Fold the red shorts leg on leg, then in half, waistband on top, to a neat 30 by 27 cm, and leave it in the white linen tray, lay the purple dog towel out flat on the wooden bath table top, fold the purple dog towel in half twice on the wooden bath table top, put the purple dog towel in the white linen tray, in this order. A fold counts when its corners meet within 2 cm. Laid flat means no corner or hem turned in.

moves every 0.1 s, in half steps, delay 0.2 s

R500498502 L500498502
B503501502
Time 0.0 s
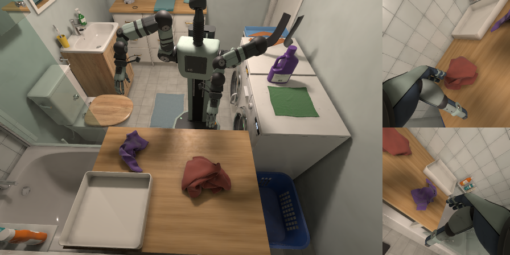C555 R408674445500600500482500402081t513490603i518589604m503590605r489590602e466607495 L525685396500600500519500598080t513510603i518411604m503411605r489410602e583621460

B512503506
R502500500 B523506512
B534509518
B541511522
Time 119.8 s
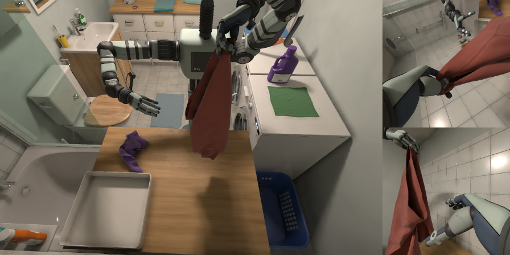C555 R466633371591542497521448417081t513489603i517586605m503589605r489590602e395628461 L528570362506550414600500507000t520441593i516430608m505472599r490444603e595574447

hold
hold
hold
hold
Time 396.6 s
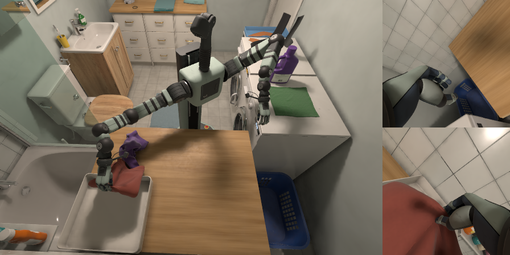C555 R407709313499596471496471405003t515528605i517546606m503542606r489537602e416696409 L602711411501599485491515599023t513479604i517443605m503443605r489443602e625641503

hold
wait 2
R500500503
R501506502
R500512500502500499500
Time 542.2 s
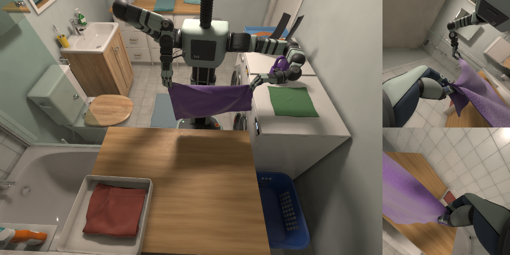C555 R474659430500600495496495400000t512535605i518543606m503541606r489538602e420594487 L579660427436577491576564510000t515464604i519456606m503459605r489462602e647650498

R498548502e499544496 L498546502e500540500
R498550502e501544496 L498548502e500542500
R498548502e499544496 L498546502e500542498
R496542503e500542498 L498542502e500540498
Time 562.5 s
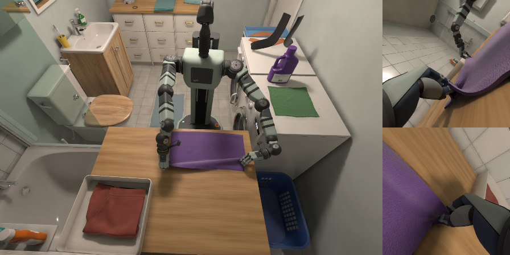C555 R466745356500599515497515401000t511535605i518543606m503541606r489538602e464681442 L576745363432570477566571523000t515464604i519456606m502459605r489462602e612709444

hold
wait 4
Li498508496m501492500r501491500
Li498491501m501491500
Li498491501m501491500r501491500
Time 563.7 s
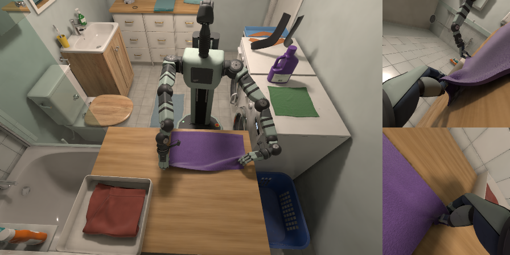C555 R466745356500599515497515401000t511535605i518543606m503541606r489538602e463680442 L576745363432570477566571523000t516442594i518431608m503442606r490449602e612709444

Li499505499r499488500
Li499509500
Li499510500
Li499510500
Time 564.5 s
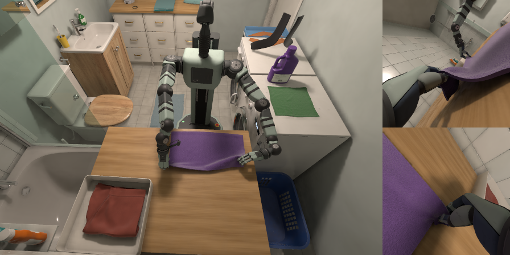C555 R466745356500599515497515401000t511535605i518543606m503541606r489538602e463680442 L576745363432570477566571523000t523432584i519423605m503433606r489432602e612709444

Rt503513493i499496497m500505498r499511501 L501496506
Rt501487499i499515500m500521501r499520502 L505496507
Rt501480500i499519500m500521500r500518500 L509496509
R499498506498500500500t502477500i499520498m502519499 L511498509
Rt501486501i500510499m501507499r501508499 L511496509
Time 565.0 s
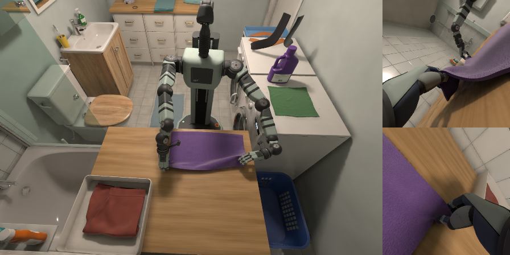C555 R466745356500599515497515401016t512527604i518554606m502557606r489555603e463680442 L577745363433570477566571523000t524432584i519424605m503433606r489432602e613709444

R497496506498500500500t500496501i500503500 L514496510
R497494506496500501500i500499500 L516494510
R495492507t500502500i500498500r500502500 L515494508
R495492509498500498500i500499500 L513494508
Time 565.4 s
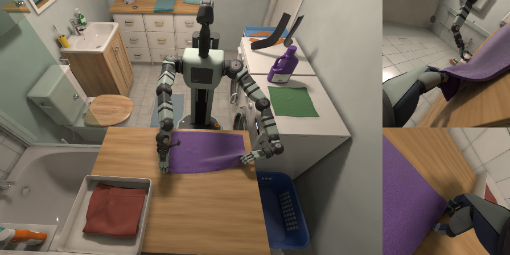C555 R466745356500599513497513401037t513514605i517564605m503564605r489563602e461679443 L581745364432570477566571523000t524432584i519424605m503433606r489432602e614709445

R495494507498500498500 L513494508
R495492505496500501500 L513492508
R495490505496500501500 L511492509
R493488507496500499500 L511492509
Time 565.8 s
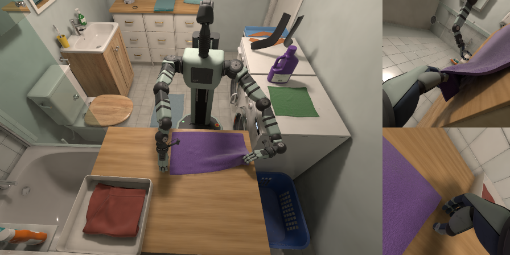C555 R465743356500599511497511401035t513516605i517563605m503564605r489564602e458676443 L584744365433570477566571523000t524432584i519424605m503433606r489432602e615709446

R489488506496500499500 L513492508
R487488506496500501500 L514492510
R486488504496500501500 L511490509
R484486504496500501500 L511488509
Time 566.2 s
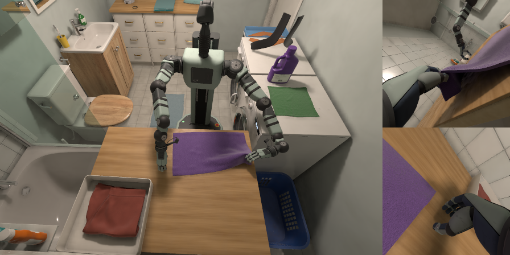C555 R463741357500600509497509400035t513516605i517563605m503564605r489564602e453674444 L588743366433570477566571523000t524432584i519424605m503433606r489432602e616709446

R484486504496500501500 L511488509
R486486504 L507490509
R488488504498500498500 L505492507
R491492505 L505492505
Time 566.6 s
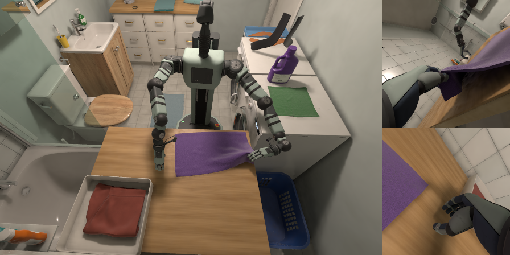C555 R460738356500600506497506400035t513516605i517563605m503564605r489564602e450672445 L590742367433570477566571523000t524432584i519424605m503433606r489432602e618708447

R493496505
hold
hold
hold
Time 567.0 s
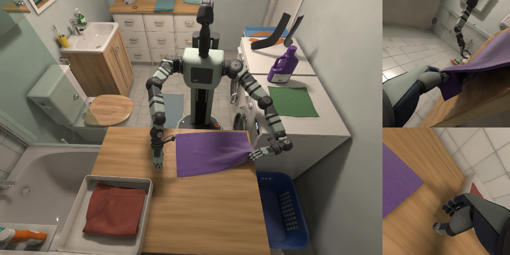C555 R459737356500600505497505400035t513516605i517563605m503564605r489564602e449671446 L591741367433570477566571523000t524432584i519424605m503433606r489432602e618707447

hold
hold
R500498502
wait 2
L497496506t495495496i499503501m500501500r500501500
L495496511t490516516m500505500r500504500
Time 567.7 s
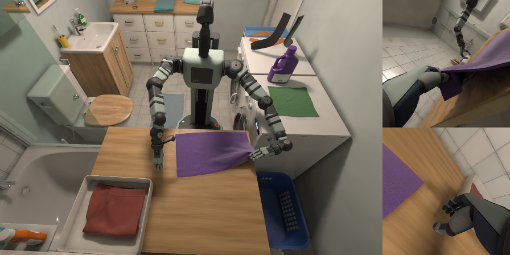C555 R459737356500600505497505400035t513516605i517563605m503564605r489564602e449671446 L591741367433570477566571523000t524432584i519424605m503433606r489432602e618708447

L494496513t490527520i499503501r500505500
L492494515t491526517i500502500m500506499r500505500
L492494517m500506500r500505500
L491496519m500505500r500505500
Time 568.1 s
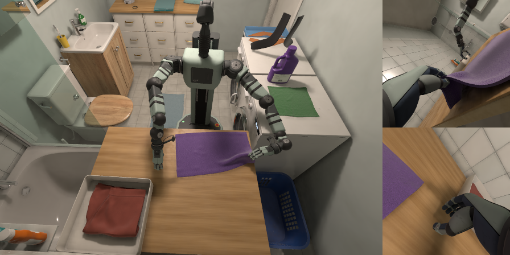C555 R459737356500600505497505400035t513516605i517563605m503564605r489564602e449671446 L591741369433570477566571523008t515453602i518425606m503438605r489436602e621706449

L491496521i500499500m500505500r500505500
L491496519m500505500r500504500
L489496520m500505500r500504500
L489498520m500505500r500504500
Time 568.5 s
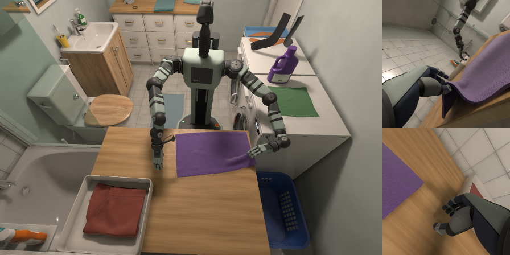C555 R459737356500600505497505400035t513516605i517563605m503564605r489564602e449671446 L589740373433570477566571523012t513459604i518424605m503444605r489442602e625703453

L490500518m500505500r500504500
L490502518m500506500r500504500
L490502518m500506499r500504500
L490504518m500507499r500504500
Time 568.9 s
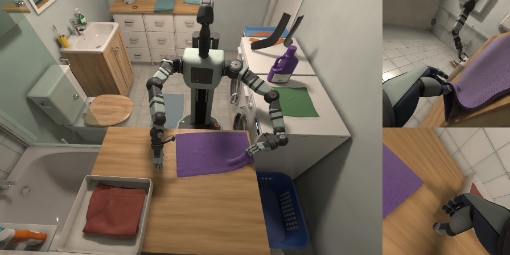C555 R459737356500600505497505400035t513516605i517563605m503564605r489564602e449671446 L587741376432570477566571523012t512460605i518424605m503448606r489446602e628701454

L488506518m500507499r500505500
L488508516m501507499r500505500
L490508514t501489497i500505501m501505498r500495500
L492506513t503472487i500516500m501509495r500493500
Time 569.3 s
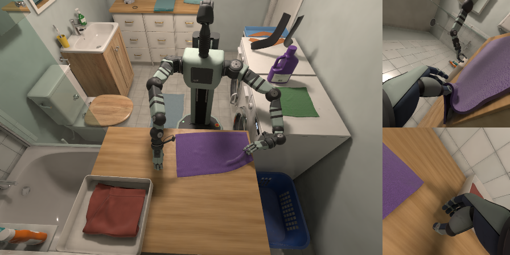C555 R459737356500600505497505400035t513516605i517563605m503564605r489564602e449671446 L585743379432570477566572523012t513463605i518424605m503452607r489452602e630699457

L493504511t506458474i499525497m501514492
L495502509t507458469i499524495m501517490
Lt504470475i499519495m501518491r500501500
Lr500502500
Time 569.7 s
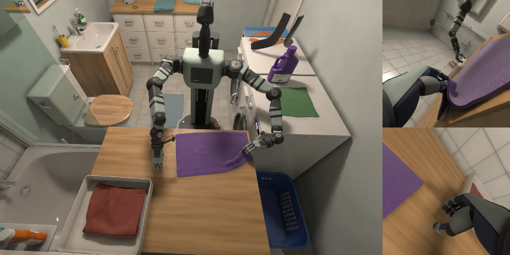C555 R459737356500600505497505400035t513516605i517563605m503564605r489564602e449671446 L584744381432570477566571523000t517446600i518436605m504454605r489446602e631699457

Lt502475478
hold
Lm500509495
hold
hold
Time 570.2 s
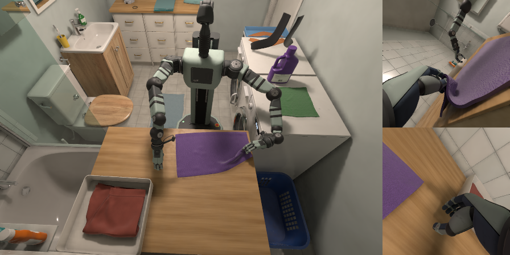C555 R459737356500600505497505400035t513516605i517563605m503564605r489564602e449671446 L584744381432570477566572523000t519444598i517435605m504462602r489447602e631699457

L496500503
L496504503
L498508500
L498510500
L498506500
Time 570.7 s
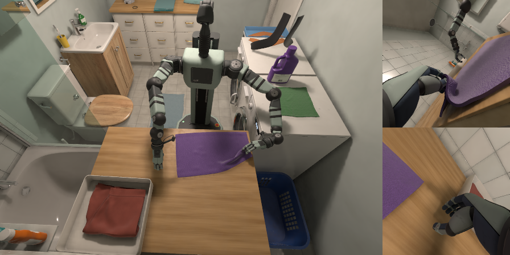C555 R459737356500600505497505400035t513516605i517563605m503564605r489564602e449671446 L584746381432570477566572523000t519444598i517435605m504462602r489447602e630700457

L498508498
L497510494
L497510492
L496512488
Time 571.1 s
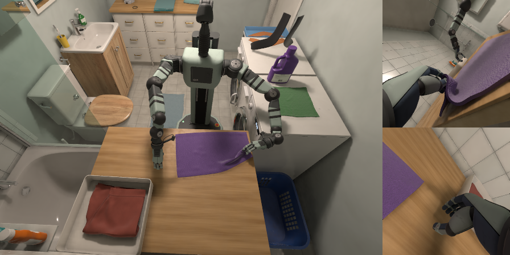C555 R459737357501600505497505400035t513516605i517563605m503564605r489564602e450672445 L585745380433570475566572523000t519444598i517435605m504463602r489447602e629702456

L496512482
R503506492 L503508494502500500500 B500500500
B500500500
L504508499502500502500
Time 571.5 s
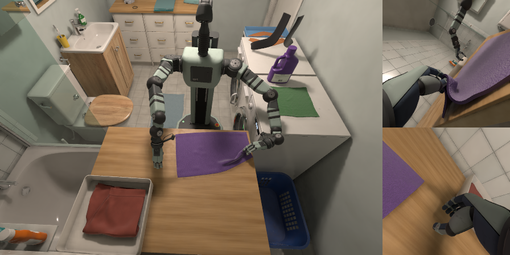C555 R458737358501600505497505400035t513516605i517563605m503564605r489564602e450672445 L585745379433570475566571523000t519444598i517435605m504463602r489447602e627703455

hold
L504510499502500500500
L506502497 B500500500
L506494497500500502500
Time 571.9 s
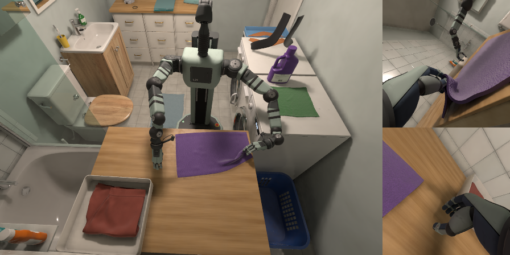C555 R458737357501600505497505400035t513516605i517563605m503564605r489564602e450672445 L585745379433570475566572523000t519444598i517435605m504463602r489447602e628703455

L504486499
R501496504 L501482504
L497482507
hold
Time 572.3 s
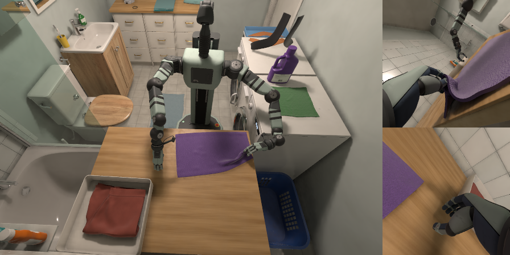C555 R459738356500600506497506400035t513516605i517563605m503564605r489564602e449671446 L586743377432569476565572523000t519444598i517435605m504463602r489447602e629700456

hold
hold
L498498500
L498498498500500498500
